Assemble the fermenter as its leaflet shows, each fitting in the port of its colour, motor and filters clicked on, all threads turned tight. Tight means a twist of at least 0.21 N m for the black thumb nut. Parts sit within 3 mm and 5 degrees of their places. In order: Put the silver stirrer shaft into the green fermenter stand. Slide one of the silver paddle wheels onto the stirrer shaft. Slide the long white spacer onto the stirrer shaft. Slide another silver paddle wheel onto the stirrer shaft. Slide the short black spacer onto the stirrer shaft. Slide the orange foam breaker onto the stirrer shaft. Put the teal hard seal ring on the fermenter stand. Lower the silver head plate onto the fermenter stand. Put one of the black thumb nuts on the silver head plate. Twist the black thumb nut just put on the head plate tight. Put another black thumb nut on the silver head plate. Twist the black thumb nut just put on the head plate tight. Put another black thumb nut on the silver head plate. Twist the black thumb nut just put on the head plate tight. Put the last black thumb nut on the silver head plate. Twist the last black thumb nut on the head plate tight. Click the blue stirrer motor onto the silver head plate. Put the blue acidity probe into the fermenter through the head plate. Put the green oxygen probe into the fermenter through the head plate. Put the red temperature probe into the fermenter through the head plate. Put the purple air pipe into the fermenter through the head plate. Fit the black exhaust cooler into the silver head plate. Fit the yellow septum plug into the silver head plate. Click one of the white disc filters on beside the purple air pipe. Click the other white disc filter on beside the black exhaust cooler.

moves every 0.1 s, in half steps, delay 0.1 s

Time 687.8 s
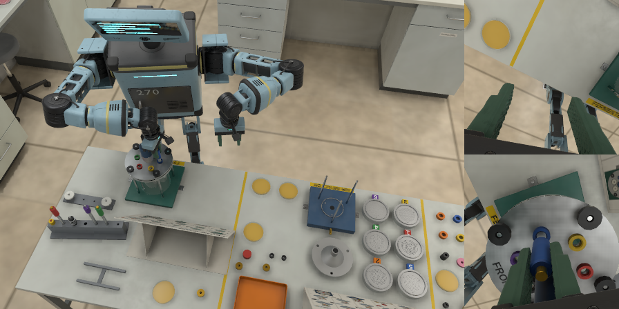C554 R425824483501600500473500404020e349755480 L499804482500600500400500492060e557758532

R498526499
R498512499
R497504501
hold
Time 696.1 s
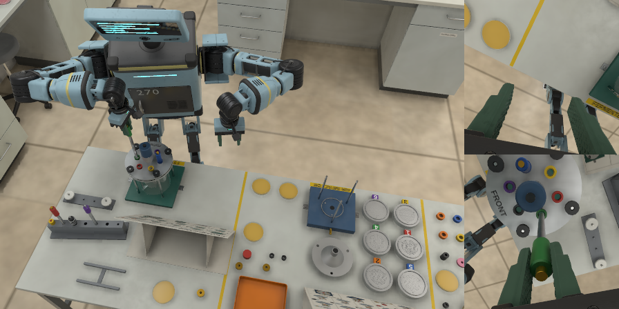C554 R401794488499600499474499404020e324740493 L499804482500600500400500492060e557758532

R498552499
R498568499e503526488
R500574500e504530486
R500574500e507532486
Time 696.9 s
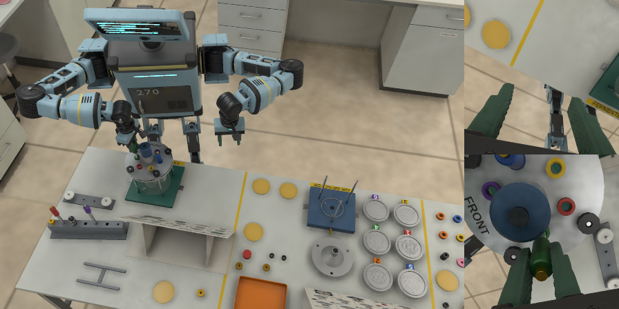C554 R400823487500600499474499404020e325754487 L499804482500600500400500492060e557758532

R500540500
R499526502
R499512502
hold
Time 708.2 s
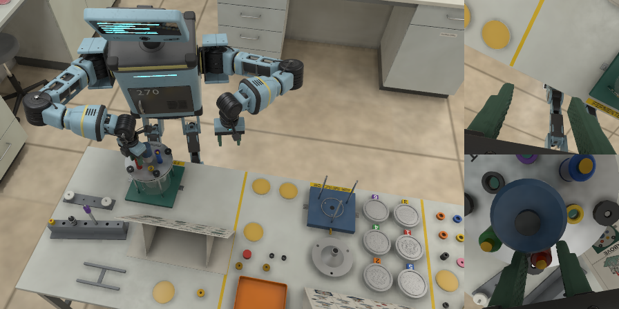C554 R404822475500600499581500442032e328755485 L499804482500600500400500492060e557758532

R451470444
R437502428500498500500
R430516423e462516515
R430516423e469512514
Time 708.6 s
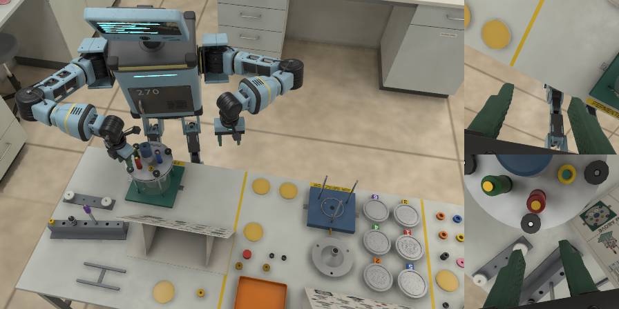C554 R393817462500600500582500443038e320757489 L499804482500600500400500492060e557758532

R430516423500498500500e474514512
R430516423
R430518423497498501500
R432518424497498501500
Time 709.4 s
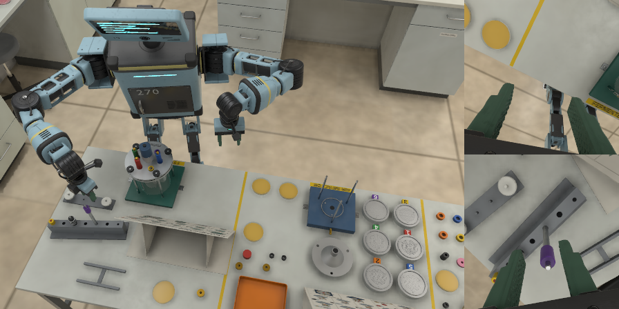C554 R364824430500600501583500445038e316764490 L499804482500600500400500492060e557758532

R483502479
hold
hold
hold
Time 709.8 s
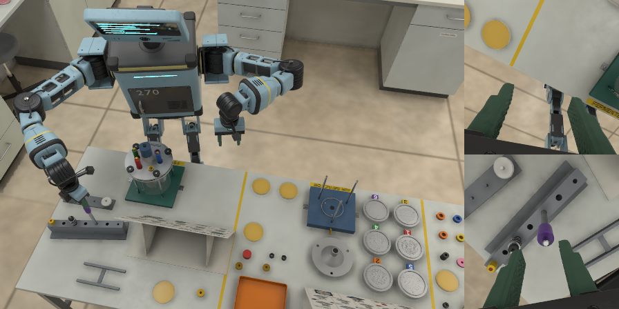C554 R361824426500600500584500445038e317764489 L499804482500600500400500492060e557758532

hold
hold
R500502500
hold
hold
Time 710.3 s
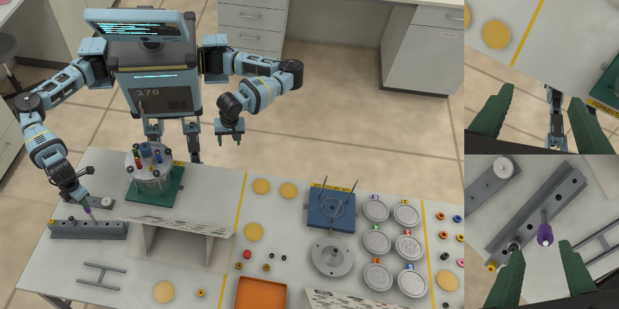C554 R361825426500600500584500445038e317764489 L499804482500600500400500492060e557758532

hold
R507516499
R513532500
R509538500
R503534499
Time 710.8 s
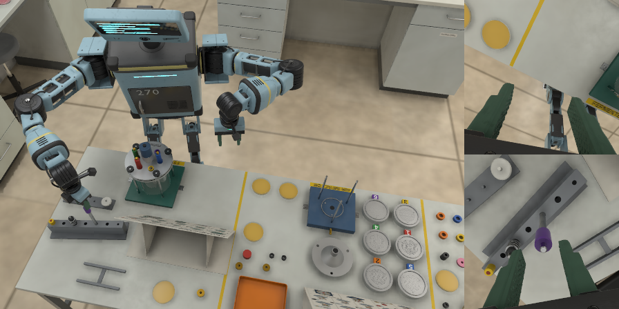C554 R362829426500600500583500445038e318767488 L499804482500600500400500492060e557758532

R500532500
R500530500
R500518500
hold
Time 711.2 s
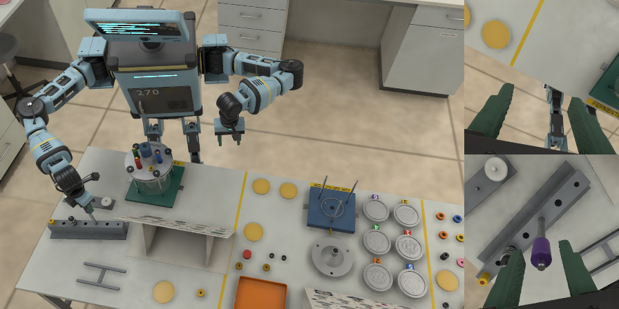C554 R362835426500600500583500445038e318769488 L499804482500600500400500492060e557758532

hold
R500500500500500500462
hold
hold
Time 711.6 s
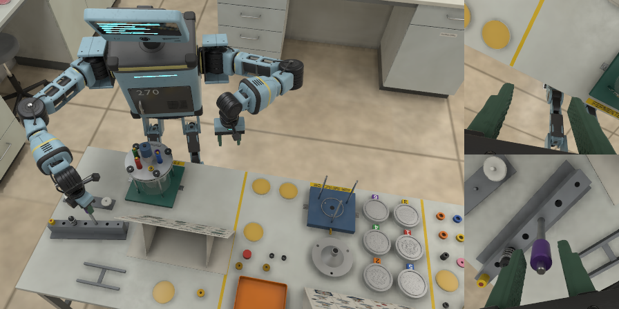C554 R362836426500600500583500445021e318769488 L499804482500600500400500492060e557758532

hold
hold
hold
R500472500
R500442500e497470505
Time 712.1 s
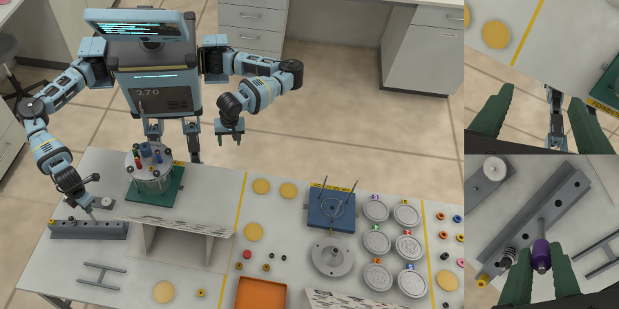C554 R362834426500600500584500445020e318769488 L499804482500600500400500492060e557758532

R500414500e499456506
R503402504e501454507
R515402516e502456505
R527410531e498458510
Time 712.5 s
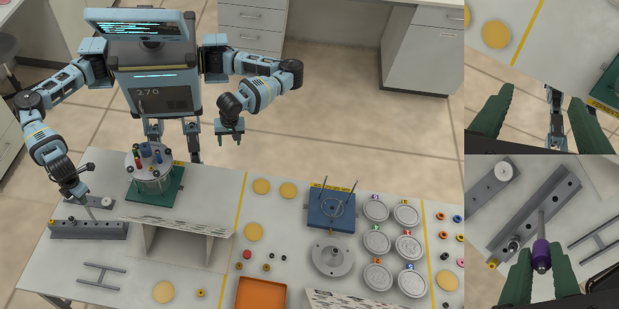C554 R363817427500600500583500445020e318762489 L499804482500600500400500492060e557758532

R542424547e497462512
R552428558
R556434564
R556436564501502498500
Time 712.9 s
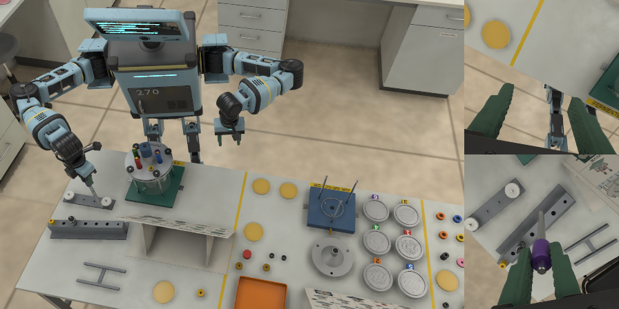C554 R374798440499600499584500445020e318751492 L499804482500600500400500492060e557758532

R556434564
R554436563e517458506
R554436563
R556434564502502501500
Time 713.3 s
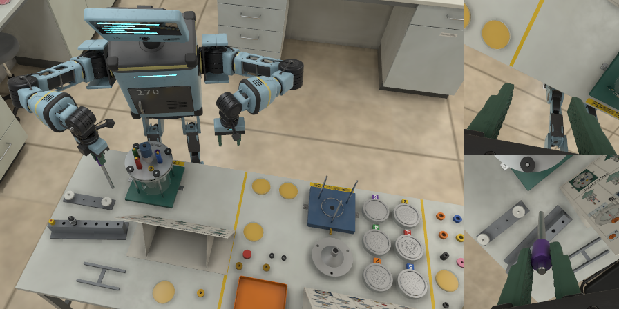C554 R386784454500600499583500444020e321743493 L499804482500600500400500492060e557758532

R556434564
R556436564
R554436563501500498500e534454507
R554436563e539452512
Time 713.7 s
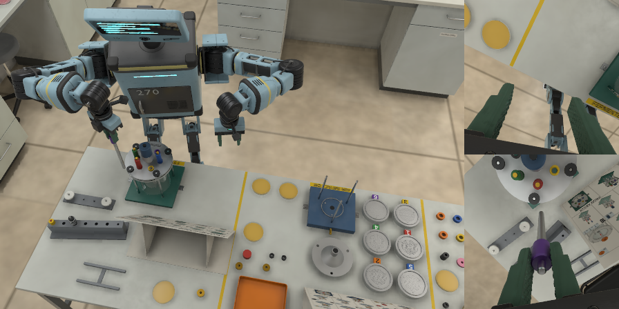C554 R396772466500600500582500443020e326736494 L499804482500600500400500492060e557758532

R558440565501502498500e541454513
R559452568e546458511
R562470574e548466507
R567486578e547468509
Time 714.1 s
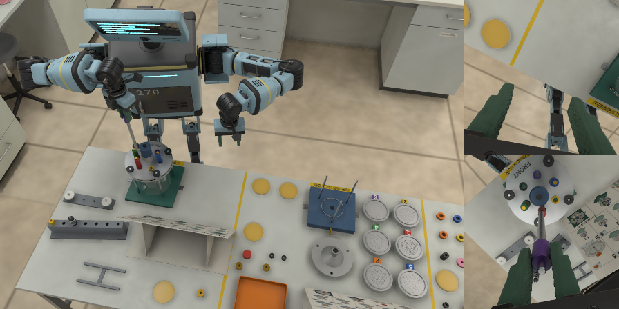C554 R409760481500600500582500443020e335727496 L499805482500600500400500492060e557758532

R555528566502502501500e540486499
R543556549e528502491
R526574530e516514485
R511588514e503526479
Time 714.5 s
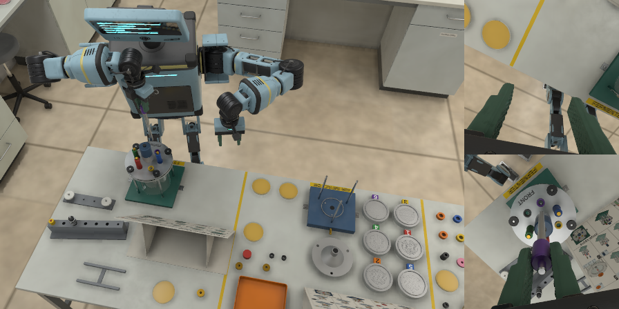C554 R420767494500600500581500442020e344722496 L499804482500600500400500492060e557758532

R504576506
R503554504
R502526501
R500506500
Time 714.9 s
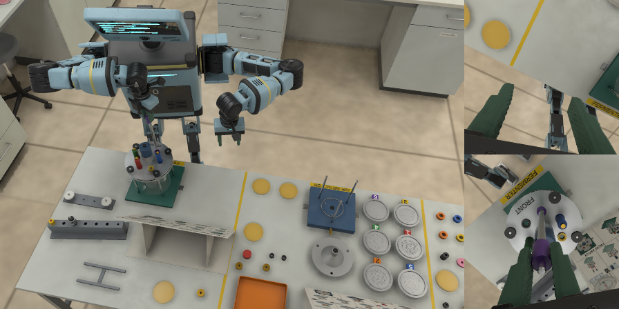C554 R421782495500600500581500442020e344728492 L499804482500600500400500492060e557758532

R500500500
hold
R500502500
R500514500498500499500
R497528501
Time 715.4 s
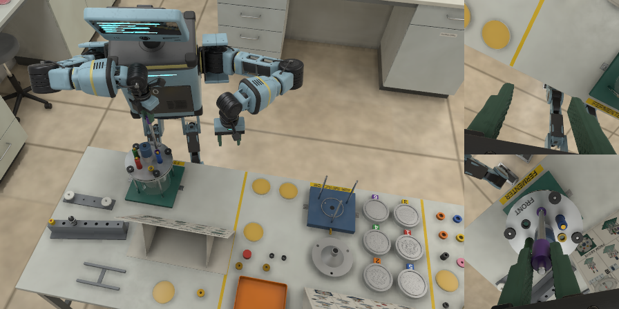C554 R421784495500600500581500442020e344729492 L499804482500600500400500492060e557758532

R497530501
R498528499
R500534500e503508495
R500546500e503508495
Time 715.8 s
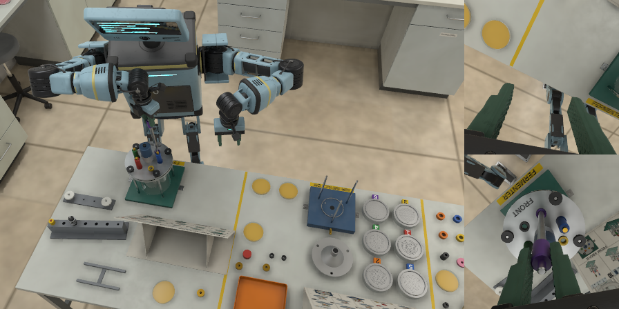C554 R421791495500600500581500442020e344731490 L499804482500600500400500492060e557758532

R500562500e506522487 Le499502497
R500574500e505534480
R498578499e511536481
R498580499e513536482
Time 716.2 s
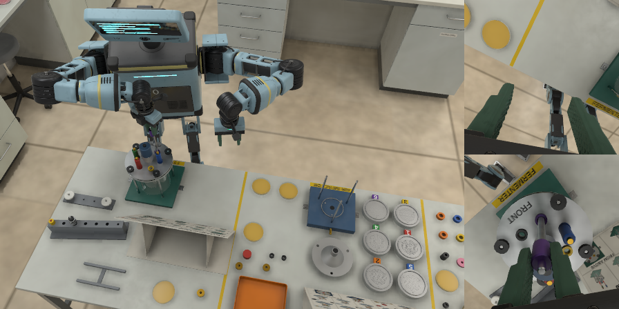C554 R421806495500600499581499442020e346737487 L499804482500600500400500492060e557757532

R498582499e513536482
R500578500
R497572501
R498562499
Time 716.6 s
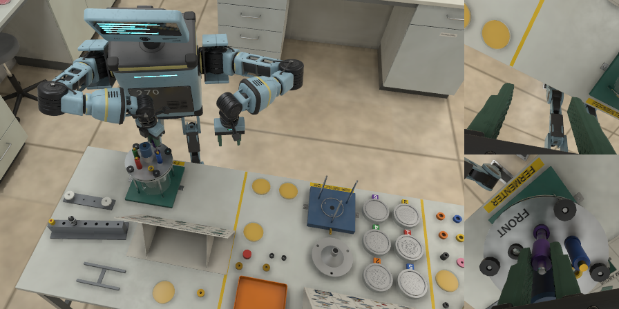C554 R421822495500600500581499442020e348744484 L499804482500600500400500492060e557758532

R498546499
R498530499499500502500
R498514499
hold
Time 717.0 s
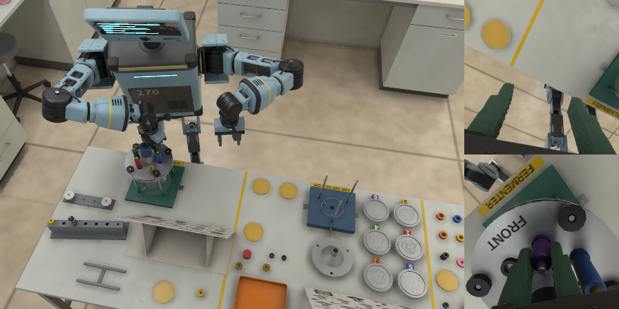C554 R421830495500600499581499442020e349750481 L499804482500600500400500492060e557758532

hold
hold
R498504499499500502512
hold
R498504499
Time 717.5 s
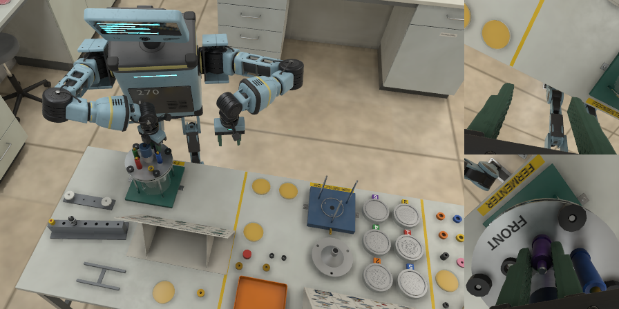C554 R421831495500600499581500442032e350750481 L499805482500600500400500492060e557758532

hold
hold
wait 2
R500472500
R500442500501500498512e487466514
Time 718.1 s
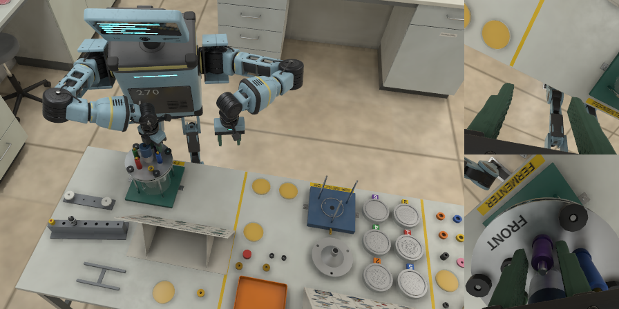C554 R421830495499600499581500442032e349749482 L499804482500600500400500492060e557758532

R497418496e480456519
R491408491502500501500e472454522
R472420476
R453442460
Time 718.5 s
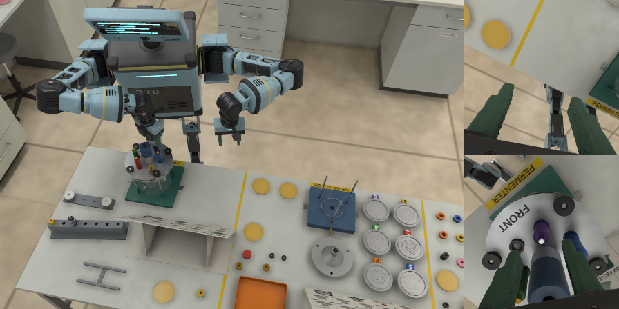C554 R419812493500600500582500442044e343740486 L499804482500600500400500492060e557758532

R433474446
R422496436
R421520434e425526518
R426536436e439530516
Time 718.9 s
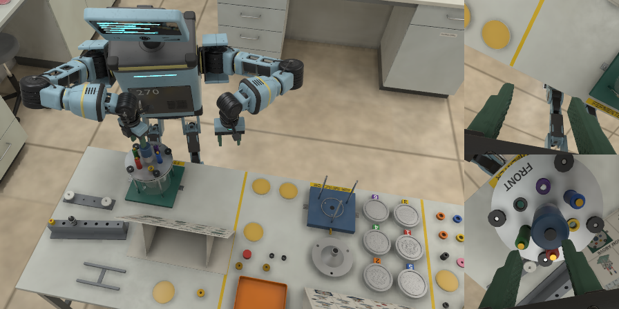C554 R404807481500600500581500442044e326743490 L499804482500600500400500492060e557758532

R429544440e445536514
R426546441e448536515
R425548440498498499500e452536517
R427546439e459534516
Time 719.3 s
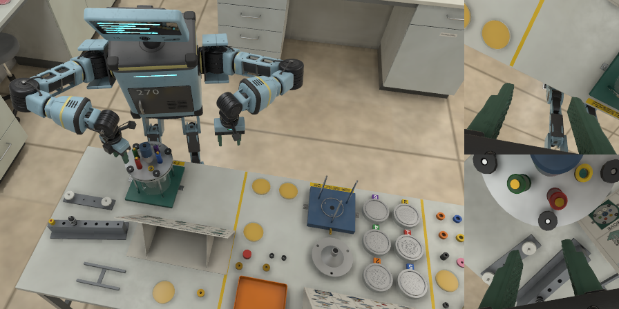C554 R388817468500600501582500442044e315751493 L499804482500600500400500492060e557758532

R427546439499500502500e467532513
R426546441499500502500e472530513
R426548441e474530512
R427546439e480528508
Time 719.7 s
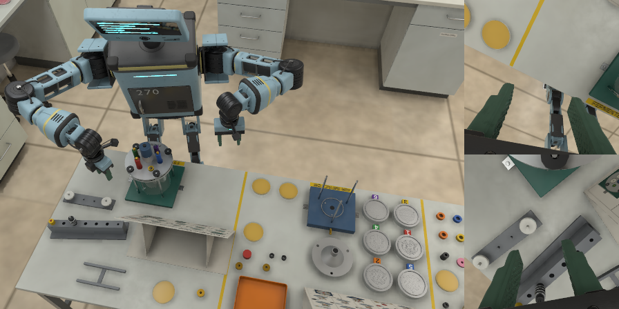C554 R374826456500600501582500443044e310757496 L499804482500600500400500492060e557758532

R426546441e487528505
R426544441e489526504
R427544439497500501500e496526500
R428548442e503526493
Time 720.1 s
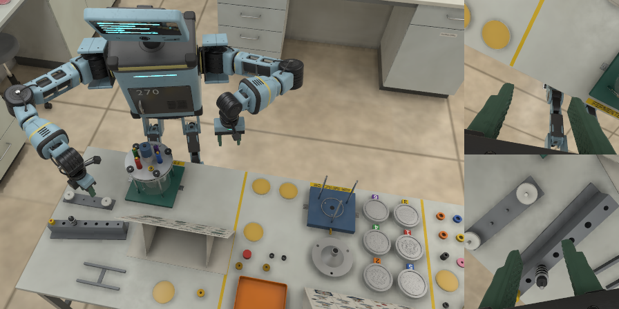C554 R358835443501600501582500443044e306763497 L499804482500600500400500492060e557758532

R430544442
R435542445499498502500
R450532456
R465522470
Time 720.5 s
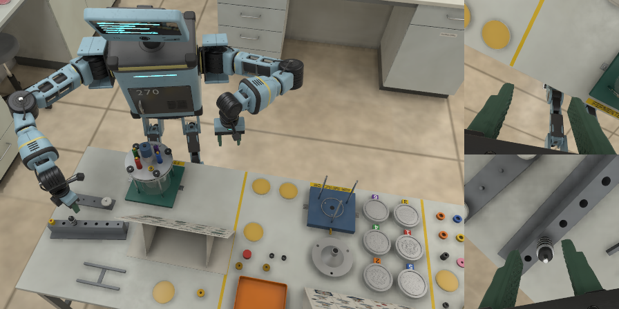C554 R341846429500600501583501444044e308770495 L499804482500600500400500492060e557758532

R483510485
R495504496
hold
hold
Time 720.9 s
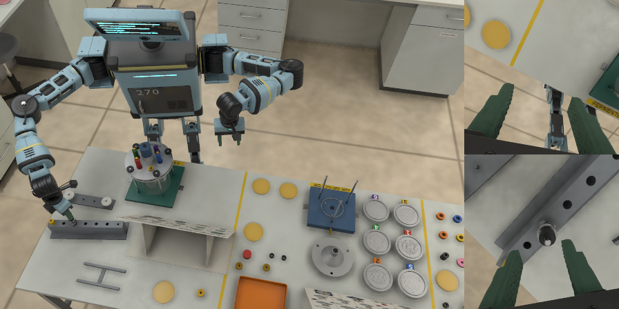C554 R338849427500600500583500444044e309771494 L499804482500600500400500492060e557758532

R510514498
R517528497
R513534500
R504534500
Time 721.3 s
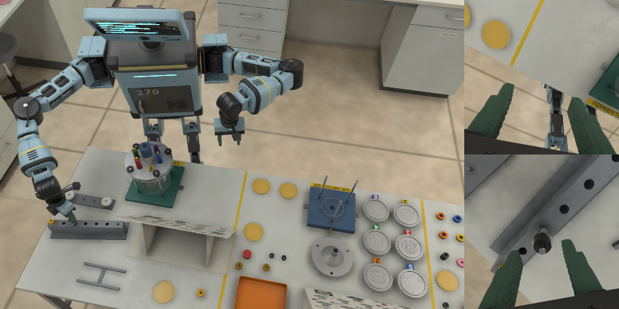C554 R340853426500600500583500444044e311774493 L499804482500600500400500492060e557758532

R500532500
R500532500
R500530500e506510496
R500530500e506508496
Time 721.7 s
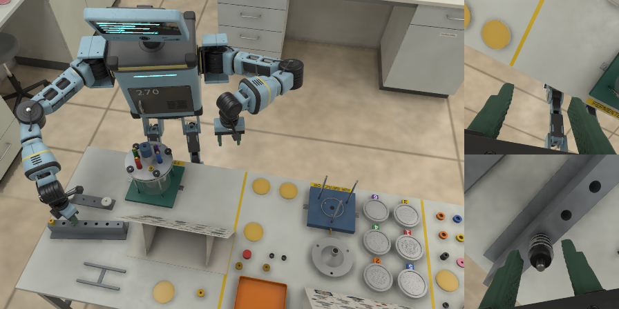C554 R340860426500600500583500444044e312777492 L499804482500600500400500492060e557758532

R498518499
hold
R500498500
R502498501500500500460
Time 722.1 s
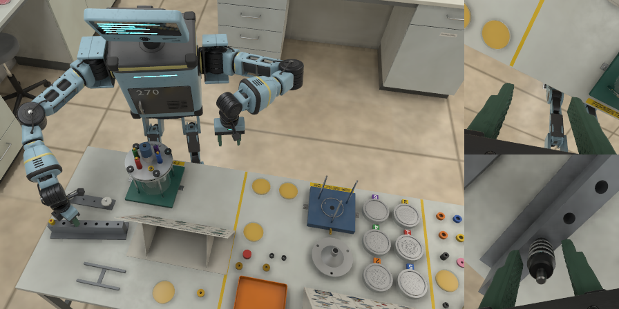C554 R340863426500600500583500444044e313778491 L499804482500600500400500492060e557758532

R500500500500500500460
R500500500500500500460
hold
hold
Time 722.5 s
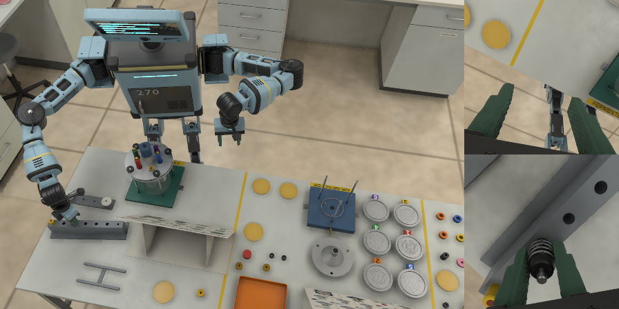C554 R340863426500600500583500444026e313778492 L499804482500600500400500492060e557758532

hold
R500470500
R502438501
R510414507500498500500
R521408521501494498500e481450517
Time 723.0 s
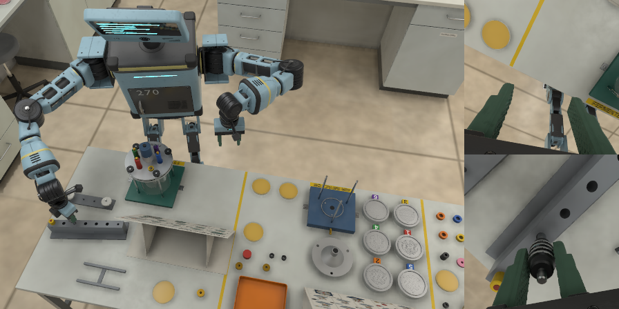C554 R341851427500600500583500444026e310773493 L499804482500600500400500492060e557758532

R540418541501486498500
R557434558500482500500
R565444568502480501500
R565442568501478498500
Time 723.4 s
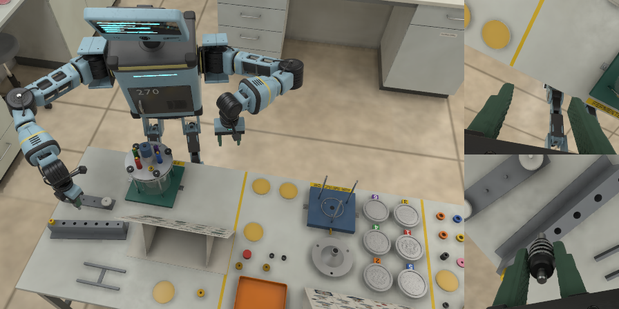C554 R350837437500600499588500453026e306766497 L499805482500600500400500492060e557758532

R567442569501478498500e496466509
R567442569502480501500
R567442569502480501500
R568442567503478499500
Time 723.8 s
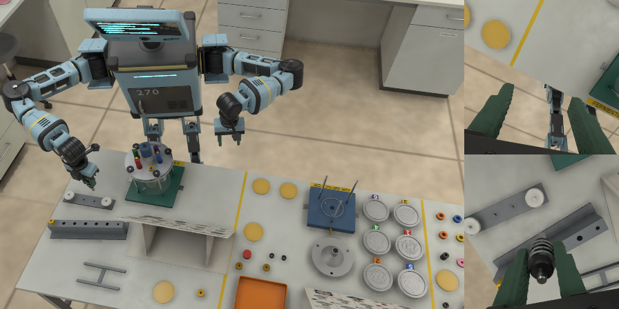C554 R364825452499600499595500467026e305759499 L499804482500600500400500492060e557758532

R568442567503478499500
R567442569501478498500e522460495
R567442569501480498500
R569442570500480500500
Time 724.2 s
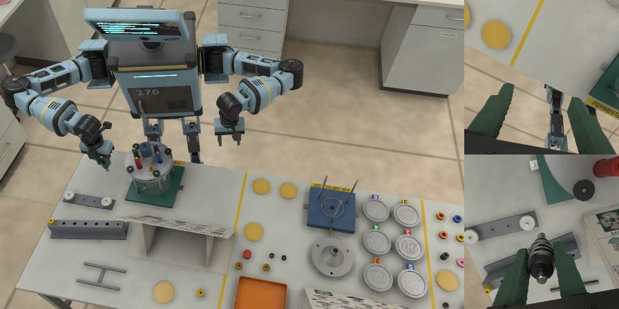C554 R380810468500600500599500485026e310749498 L499804482500600500400500492060e557758532

R568442567502478501500
R568442567503478499500
R569448570501478498500e550458488
R569458573501478498500e556456489
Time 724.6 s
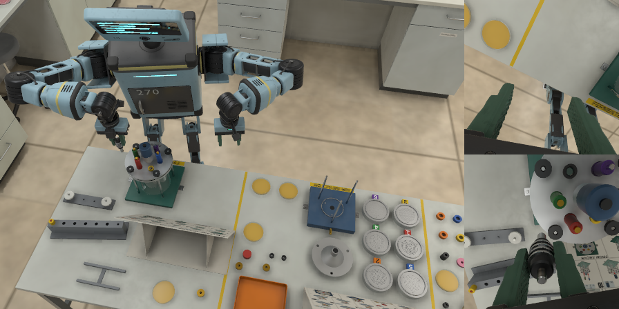C554 R393800482500600500600500500026e316743496 L499804482500600500400500492060e557758532

R569490570501478498500e559470484
R561526562500480500500
R538566540502488501500
R517588519
